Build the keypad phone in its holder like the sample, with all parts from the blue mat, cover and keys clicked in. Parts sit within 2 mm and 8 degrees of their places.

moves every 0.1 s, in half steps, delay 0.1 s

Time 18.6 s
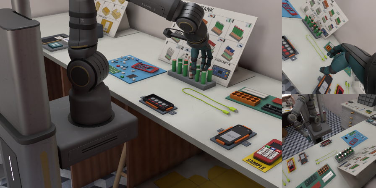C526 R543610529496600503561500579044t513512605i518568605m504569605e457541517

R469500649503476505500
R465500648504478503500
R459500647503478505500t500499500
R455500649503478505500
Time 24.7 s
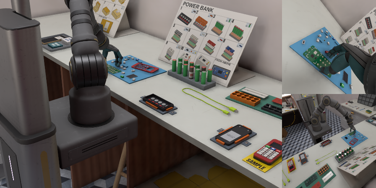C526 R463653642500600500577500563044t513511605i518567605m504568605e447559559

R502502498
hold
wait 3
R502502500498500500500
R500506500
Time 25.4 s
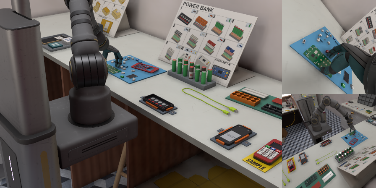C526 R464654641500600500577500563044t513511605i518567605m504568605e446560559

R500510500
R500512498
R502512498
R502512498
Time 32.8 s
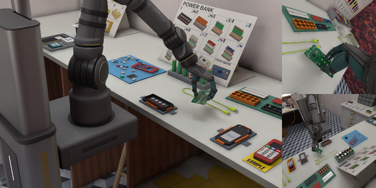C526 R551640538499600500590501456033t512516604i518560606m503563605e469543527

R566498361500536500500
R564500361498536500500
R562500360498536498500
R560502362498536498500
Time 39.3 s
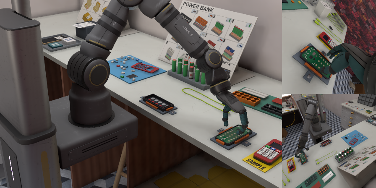C526 R569648502500600500564500423041t513512604i518566605m503566605e490554536

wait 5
Ri500501500m500499500
Rt500495501i499506501m500491496
Rt500487501i498515501m501478483
Rt500481499i496519499m501474467
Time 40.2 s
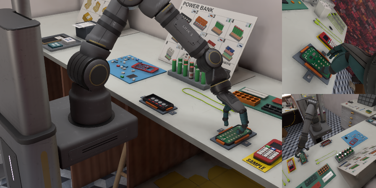C526 R569648502500600500564500423042t513511605i517568605m503563605e490554536

Rt500482498i496516497m501482464
Rm501492476
hold
Ri500501500m501499496
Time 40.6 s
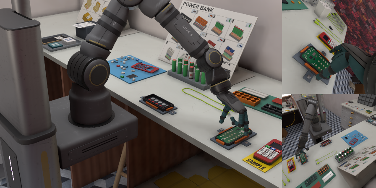C526 R569648502500600500564500423059t513491604i513588604m505537566e490554536

Rm500500498
hold
R497500506t500505501i500490499
R492500513500500498500t500509500i500488497
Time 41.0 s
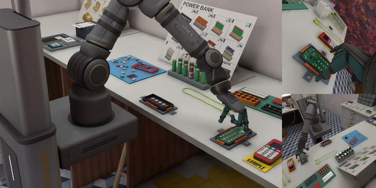C526 R569648502500600500564500423061t513489603i513589604m505536563e490554536

R482500533502498498500t500512495i500489493
R470500556503496496500t500513489i500490488
R455500584507492497500t500512488i500489491
R441500608509490497500t500511491i500489494
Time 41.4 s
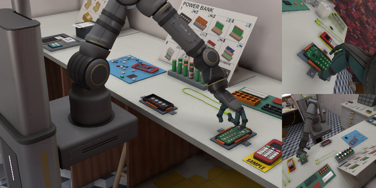C526 R567648506501600501565500424039t513503599i513573597m505536563e487553538

R430500624512490498500t501511495i501490498
R423500633514490498500t501509498i501490499
R420500637516490501500t501511499i501492500
R420500637518488503500t501508500
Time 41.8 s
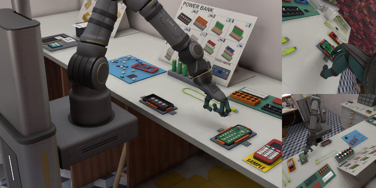C526 R557648524503600507568503427019t514516591i514560591m505536563e477549540

R418502636519488505500i501496500
R418502634519488505500t500500501i500498500
R417502632519488505500t499497499i500495499m500500499
R417500632519488505500t500499500i500499500m500501500
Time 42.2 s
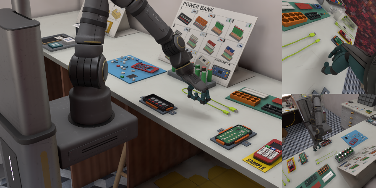C526 R545648545501599516573510432009t515524591i515554591m505536562e468546539

R413500629519488505500t500500499i500499500
R411500629518488503500t501504499i501497499m500500499
R412500627516488501500t500503500i500501500m500500501
R410500627514488500500t500502499i500498499m500499500
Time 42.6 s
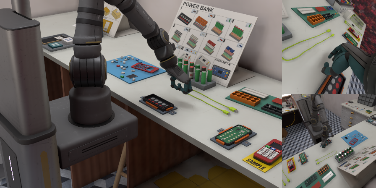C526 R531648566498597526577518438009t514523590i515552591m505537562e463545537

R408500624514490498500t500501501i499502501m500500501
R406500624512490498500
R404500622509490493500
R402500621508490491500
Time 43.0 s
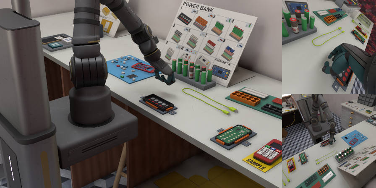C526 R517648586498595532580521444007t514525591i515553592m505536562e458546540

R399500619506490489500
R397500616506490487500
R395500614504492487500
R394500612505492485500
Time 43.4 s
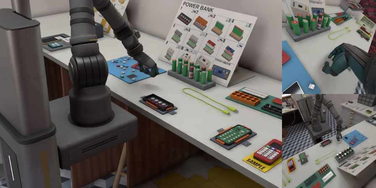C526 R502648605501593536584518449007t515526591i515553592m505537563e450550546

R392500612503492484500
R392500612503492482500
R390500609503492482500
R390500609505492483500
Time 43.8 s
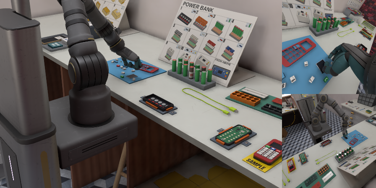C526 R486648622508593537587511453007t515526591i515553592m505537563e441557554

R389500607505492483500
R389500605507490485500
R389504603506490487500
R392508597508490489500
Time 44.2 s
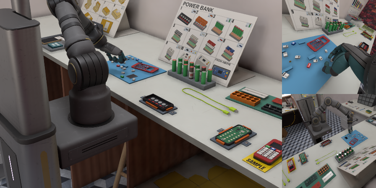C526 R469648639515591539590504456007t515526591i515553592m505537563e432568561

R404514587508492491500
R421520572507492493500
R445522551
R466522531504496499500
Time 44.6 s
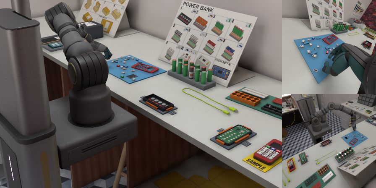C526 R453650654519589543592500461007t515526591i515553592m505537563e428583569

R485516516
hold
R500504502
hold
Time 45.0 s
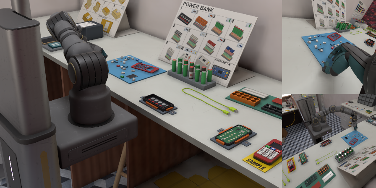C526 R449653658519588544592500462007t515526591i515553592m505537563e428589571

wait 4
R502498498
R504496499
hold
hold
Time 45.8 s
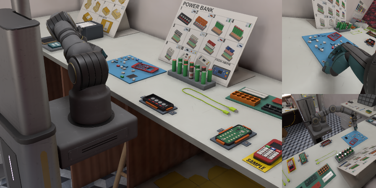C526 R449653658518588545593500462007t515526591i515553592m505537563e428589571

hold
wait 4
R506508503
R509516508502500500500
R512522510
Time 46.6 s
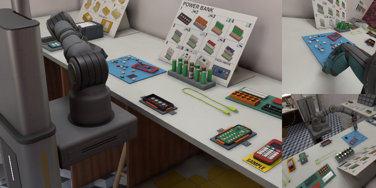C526 R449653658518588545593500462007t515526591i515553592m505537563e428589571

R512522510
R509520506
R506516503
R502510500
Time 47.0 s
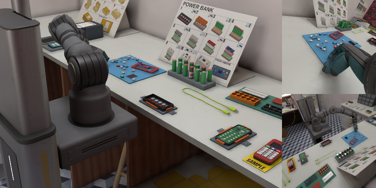C526 R450657660518587545593500462007t515526591i515553592m505537563e429592573

R502506500
R502504498
hold
R502500498
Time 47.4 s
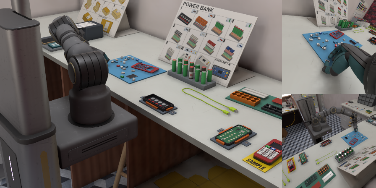C526 R451658660518587545593500462007t515526591i515553592m505537563e429593573

Rt500503500i500497500
Rt500505500i501495500
Ri501495500
Ri501495500
Rt500502500i500495500
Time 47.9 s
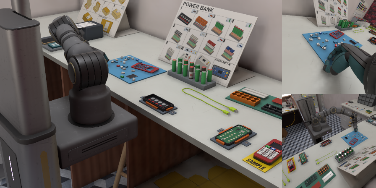C526 R451658660518587545593500462001t515529591i515549592m505537563e429593573

Rt500503499i500495499
Rt500504499i500496499
Rt500501498i500498498m500500499
Ri501497498m500500498
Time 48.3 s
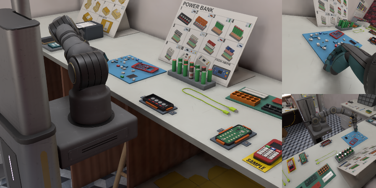C526 R451658660518587545593500462000t514531591i515546593m505537562e429593573

Rm500500497
Rt501503499m500500497
hold
hold
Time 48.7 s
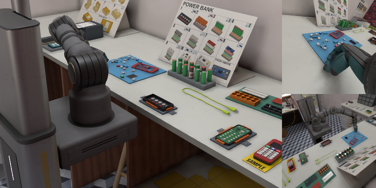C526 R451658660518587545593500462000t515530590i516545592m505537560e429593573

R502496500
R502492500
R502488498
R502482498
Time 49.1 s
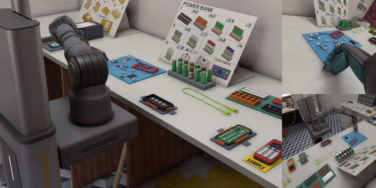C526 R451658660518587545593500462000t515530591i516545592m505537559e429593573

R512476492500498500500m500500499
R523468486500496500500
R545464471498492502500
R568466457498490502500
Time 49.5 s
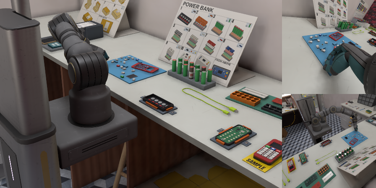C526 R452655659518587545593500463000t515530591i516545592m505537558e429590572

R594476439493486503500
R612484424492484501500
R626492414488482500500
R631496409486482498500
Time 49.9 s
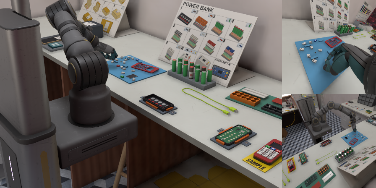C526 R464651652514588545595500469000t515530591i516545592m505537558e430576566

R631500407482482497500
R630500404481482495500
R628500404481482495500
R626500404481482493500
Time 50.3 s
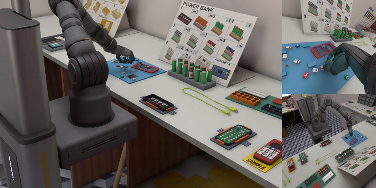C526 R483650637511591539598497479000t515530591i516545592m505537558e435565560

R624500401481482493500
R622500401481482491500e536470482
R621498399481482491500e533474483
R617498396483482493500e526482488
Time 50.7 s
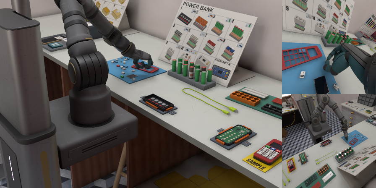C526 R503650622512594531599491490000t515530591i516545592m505537558e440559556

R614500391487482496500e517490495
R612500389490480498500e505504507
R608500387492480499500e496522524
R606500386496480501500e495540542
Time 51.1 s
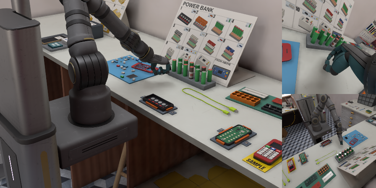C526 R521650606512596524599488501000t515530591i516545592m505537558e444557555

R603498384497480504500e509548554
R601498381501478508500e541546556
R598498379502476511500e577532546
R596498374504476515500e613520529
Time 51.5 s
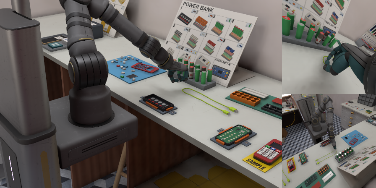C526 R537651588508597523599489512000t515530591i516545592m505537558e445563562

R592498374505476517500e638510511
R591498371507476519500e655510494
R589500369507476521500e662514479
R587500367507476521500e664524463
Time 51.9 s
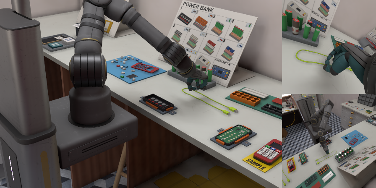C526 R551650569496597525597497525000t515530591i516545592m505537558e464565566

R584500364507478521500e661532450
R582500362504478523500e655542435
R579500359505478521500e647550421
R579500357503478521500
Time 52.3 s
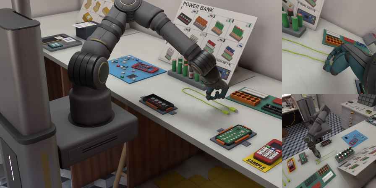C526 R564650549482595527593507537000t515530591i516545592m505537558e489570559

R575500357501478518500
R572502360500478514500
R564504371500480512500
R556506388499482508500
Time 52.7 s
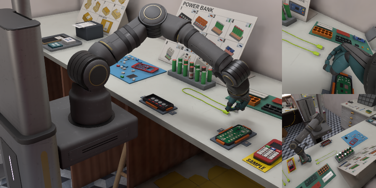C526 R575650528469592525586516548000t515530591i516545592m505537558e509579545

R541510416499488504500
R528512442498492502500
R516514468
R509514485
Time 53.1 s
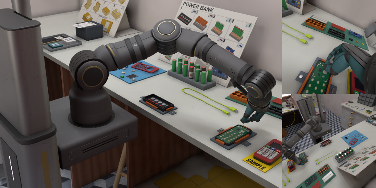C526 R582652512463590522581520555000t515530591i516545592m505537558e518586530

R503510494500500498500
hold
R500500500
hold
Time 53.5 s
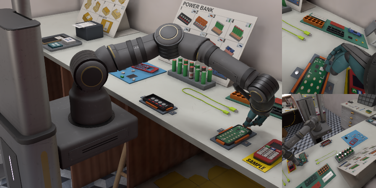C526 R583654510463591521581520556000t515530591i516545592m505537558e519588528

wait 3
R500500502
R498500502
hold
hold
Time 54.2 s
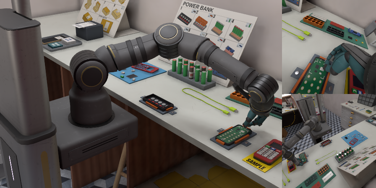C526 R583654511464591521581520556000t515530591i516545592m505537558e519588528

R500500500
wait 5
R495502503
R489506506
R485510508
R484510509
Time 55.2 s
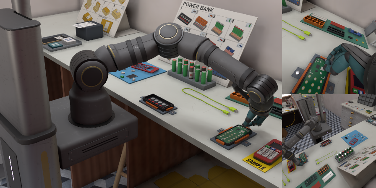C526 R583654511464591521581520555000t515530591i516545592m505537558e519588529

R489508506
R493506503
hold
R500502502
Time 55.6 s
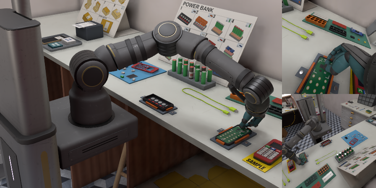C526 R581655512464591521581520555000t515530591i516545592m505537558e518587530

hold
R501500504
R501500504
hold
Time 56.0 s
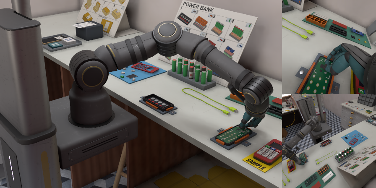C526 R581656512464591521581520555000t515530591i516545592m505537558e518587531

R500500502511500496500
R500500500522500490500
R499500496533500485500
R499500496535500484500
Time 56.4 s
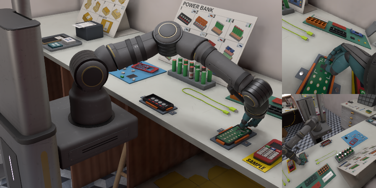C526 R581656513466590527581514557000t515530591i516545592m505537558e519587530

R499500496528500489500
hold
hold
R500502500
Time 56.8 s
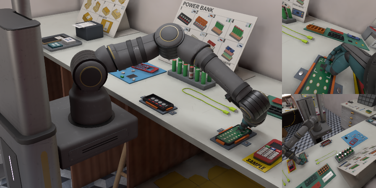C526 R581656512471587539582501558000t515530591i516545592m505537558e520587525

hold
hold
hold
Rt500502498i500498499
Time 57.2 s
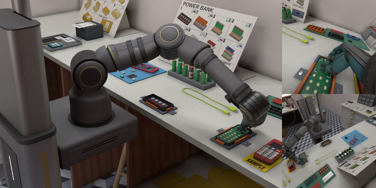C526 R581656512471587540582500558000t515530591i516545592m505537558e520587524

Rt500501500i500499500
Rt500499500i500501500
Rt500498500i500502500
Rt500497500i500503500
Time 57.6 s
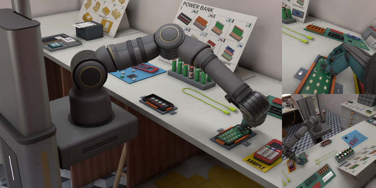C526 R581656512471587540582500558000t515530591i516546592m505537558e520587524

Rt500496500i499506500m500500502
Rt500498500m500500503
R500498500m500500503
hold
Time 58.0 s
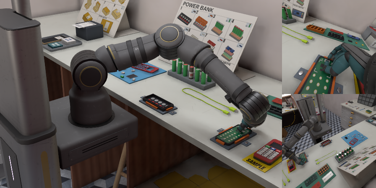C526 R581656512471587540582500558005t515526591i515552592m505536560e520587524

Ri500501500
Rm500500501
R500496500
R500490500m500500501
R505484493
R510482488
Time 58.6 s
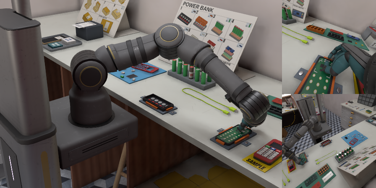C526 R581655512471587540582500558006t515526591i515552592m505536562e520587524

R516480480
R518482479
R513486484
hold
